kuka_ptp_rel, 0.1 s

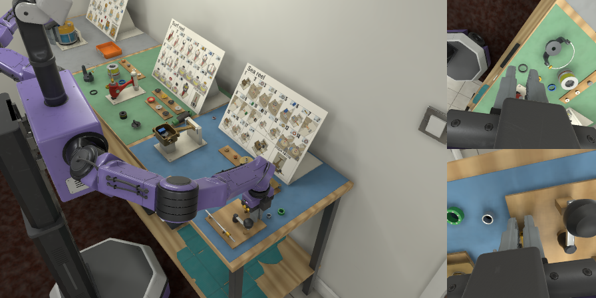R joints 124 66 34 96 -56 -76 126, 492 -421 28, 0 0 -100, -99 -11 0, 10. L joints 78 128 117 90 -31 -136 139, 166 696 256, 0 0 -100, 84 54 0, 17. Torso joints 720. Base. Camera -10 -1050 1043, 38 64 -67, 86 -51 0

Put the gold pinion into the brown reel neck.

R: PTP_REL {A1 1.86, A2 0.51, A3 -0.26, A4 0.99, A5 0.57, A6 -1.69, A7 1.01}
R: GRIP(0.2)
